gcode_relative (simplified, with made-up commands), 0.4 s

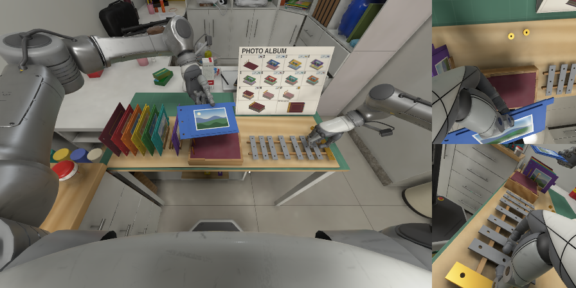R 471 -431 24, -12 8 -99, 1 100 8, 11, tips 16 31 122, 18 70 124, 7 47 80, -11 43 71. L 529 15 206, -81 -52 -27, -21 -17 96, 0, tips 17 -43 134, 18 -58 135, 7 -49 68, -11 -47 60. Base. Head 0 55. Camera 128 -2 541, 57 0 -82, 0 -100 0

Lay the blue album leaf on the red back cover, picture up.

T1 G91 G1 X0.0 Y0.0 Z0.0 A0.0 B0.0 C0.0 S11.2
T2 G91 G1 X-4.1 Y-27.3 Z-45.8 A-9.9 B7.7 C-9.4 S0.0
T2 M100 (thumb) 0.0 1.0 0.0
